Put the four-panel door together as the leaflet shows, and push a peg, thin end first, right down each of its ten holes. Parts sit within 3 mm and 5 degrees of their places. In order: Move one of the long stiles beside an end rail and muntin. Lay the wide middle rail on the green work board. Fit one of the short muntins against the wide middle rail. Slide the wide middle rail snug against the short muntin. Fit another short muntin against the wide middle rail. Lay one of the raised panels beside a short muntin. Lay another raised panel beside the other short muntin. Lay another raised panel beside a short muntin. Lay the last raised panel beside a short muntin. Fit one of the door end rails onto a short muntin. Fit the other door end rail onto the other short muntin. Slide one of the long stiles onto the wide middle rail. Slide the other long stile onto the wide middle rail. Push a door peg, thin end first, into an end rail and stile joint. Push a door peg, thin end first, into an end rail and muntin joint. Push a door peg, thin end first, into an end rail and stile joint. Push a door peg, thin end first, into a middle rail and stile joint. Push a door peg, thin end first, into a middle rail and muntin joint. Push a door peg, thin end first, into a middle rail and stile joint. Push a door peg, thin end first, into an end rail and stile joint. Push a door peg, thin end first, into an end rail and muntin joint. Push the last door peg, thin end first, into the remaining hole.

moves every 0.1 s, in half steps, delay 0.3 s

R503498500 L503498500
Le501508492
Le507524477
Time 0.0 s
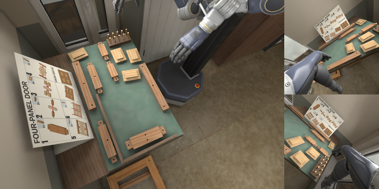C567 R497638430500600500415500447096t515488623i521606624m504606625r487607622l472604602e575632425 L562641365500600500585500553096t515512623i521394624m504394625r487393622l472396602e602637433

Le511530468
hold
L501500502
L501500502
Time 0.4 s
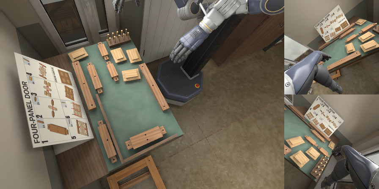C567 R498638430500600500415500447096t515488623i521606624m504606625r487607622l472604602e575632425 L562641365500600500585500553096t515512623i521394624m504394625r487393622l472396602e602639431

hold
hold
hold
B501502499
B506508498
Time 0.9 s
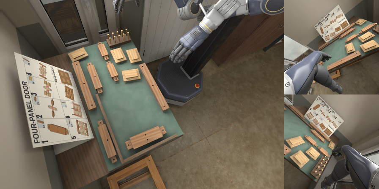C567 R498638430500600500415500447096t515488623i521606624m504606625r487607622l472604602e576632425 L562641365500600500585500553096t515512623i521394624m504394625r487393622l472396602e603642429

B512517495
B519526492
B525534489
B531541487
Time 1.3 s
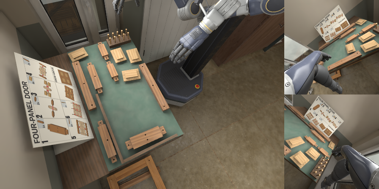C567 R497638429500600500415500447096t515488623i521606624m504606625r487607622l472604602e575632424 L561640364500600500585500553096t515512623i521394624m504394625r487393622l472396602e603642427

B534546485
B536549484
B537551484
B538551484
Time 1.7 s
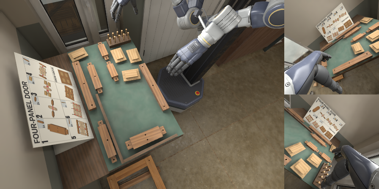C567 R495638412500600500413500450096t515488623i521606624m504606625r487607622l472604602e573632408 L556641345500600500587500550096t515512623i521394624m504394625r487393622l472396602e600642410

B536548485
B533545486
B529540488
B524533490
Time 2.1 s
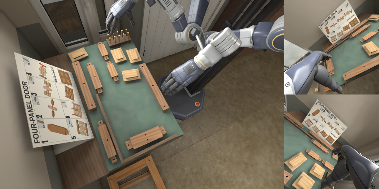C567 R491638391500600500411500455096t515488623i521606624m504606625r487607622l472604602e568632383 L549641321500600500589500545096t515512623i521394624m504394625r487393622l472396602e596642384

B518524492
B511516495
B505507498
hold
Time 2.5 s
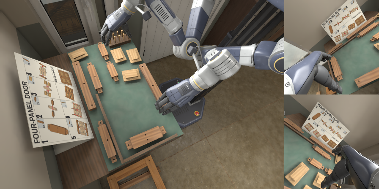C567 R487638375500600500409500458096t515488623i521606624m504606625r487607622l472604602e564632364 L542641303500600500591500542096t515512623i521394624m504394625r487393622l472396602e592642363

hold
R500500503
hold
hold
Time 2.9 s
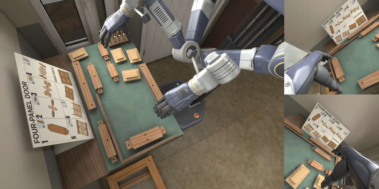C567 R486638374500600500409500459096t515488623i521606624m504606625r487607622l472604602e563632359 L541641301500600500591500541096t515512623i521394624m504394625r487393622l472396602e591642359

hold
hold
hold
R501502502 L501502502
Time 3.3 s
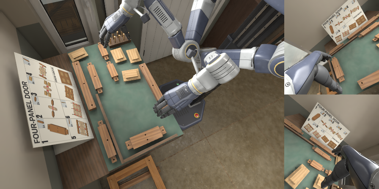C567 R486638374500600500409500459096t515488623i521606624m504606625r487607622l472604602e563632359 L541641301500600500591500541096t515512623i521394624m504394625r487393622l472396602e591642359

R503512500e498512501 L503512500e499512498
R503526500e499528498 L503528500e497528500
R502540499e500540500 L503540500e499540498
R502548499e502546503 L500548500e506546498
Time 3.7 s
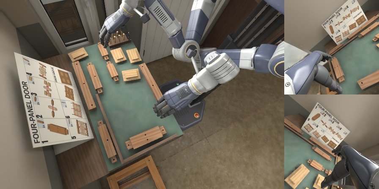C567 R486639374500600500409500459096t515488623i521606624m504606625r487607622l472604602e563632359 L541642301500600500591500541096t515512623i521394624m504394625r487393622l472396602e591642359

R503548500e502546503 L501548502e507546499
R501542502e501542502 L504544502e503544500
R501538502e497540500 L503538500e497540500
R501538502e497540500 L502538499e496538498
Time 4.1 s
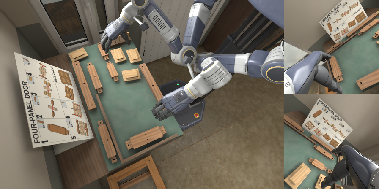C567 R486649374500600500409501459096t515488623i521606624m504606625r487607622l472604602e563640360 L541651301500600500591500541096t515512623i521394624m504394625r487393622l472396602e592650358

R503540500e500540500 L503540500e499540498
R503538500e500540500 L503538500e499540498
R503534500e497538500 L501536502e496536501
R501526502e492532496 L501528502e488530502
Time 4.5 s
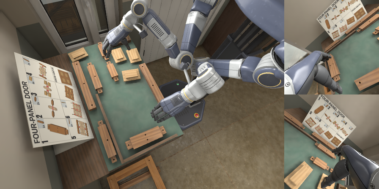C567 R486658374500600500409500459096t515488623i521606624m504606625r487607622l472604602e563650360 L541661301500600500591500541096t515512623i521394624m504394625r487393622l472396602e592660358

R501514502e493518495 L503514500e487518500
hold
hold
hold
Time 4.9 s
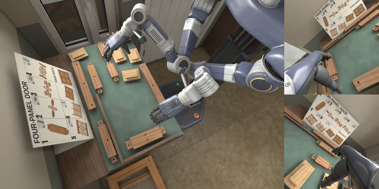C567 R486665374500600500409500459096t515488623i521606624m504606625r487607622l472604602e563658359 L541668301500600500591500541096t515512623i521394624m504394625r487393622l472396602e591668359

hold
hold
hold
hold
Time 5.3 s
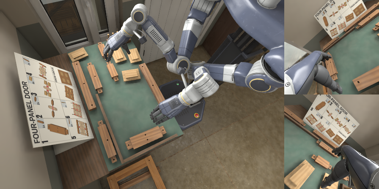C567 R486665374500600500409500459096t515488623i521606624m504606625r487607622l472604602e563659359 L541668301500600500591500541096t515512623i521394624m504394625r487393622l472396602e590669359

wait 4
L500496497501498502500
L498492494501494504500e495502491
L497486490499492506500e495506484
L498482484501488507500e491506479
L495478481502484509500e490506475
L493474478502482512500e488508469
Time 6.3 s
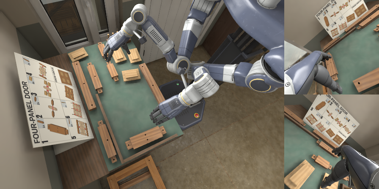C567 R486665374500600500409500459096t515488623i521606624m504606625r487607622l472604602e563659359 L541667300499600501590500543096t515512623i521394624m504394625r487393622l472396602e590669358

L492472473501484514500e485510466
L487468474500490516500e483508462
L478464476497498515500e481504457
L471462477493508513500e478502453
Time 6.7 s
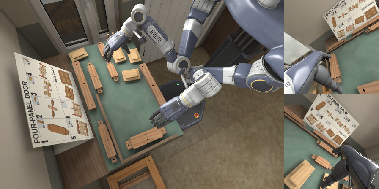C567 R486665374500600500409500459096t515488623i521606624m504606625r487607622l472604602e563659359 L539663297493600501585505552096t515512623i521394624m504394625r487393622l472396602e588670352

L469460477488514514500e477500449
L469456474486518514500e478500443
L470454472484520512500e479498438
L473456473483520511500e483498434
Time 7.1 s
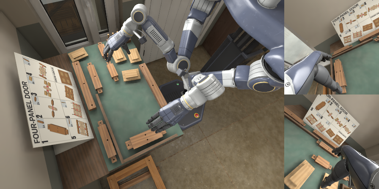C567 R486665374500600500409500459096t515488623i521606624m504606625r487607622l472604602e563659359 L533655290481598498582517554096t515512623i521394624m504394625r487393622l472396602e583671343

L475460472482520509500e488498430
L479462471481520508500e494498425
L484464470479522506500e499498422
L488470469480522503500e505496419
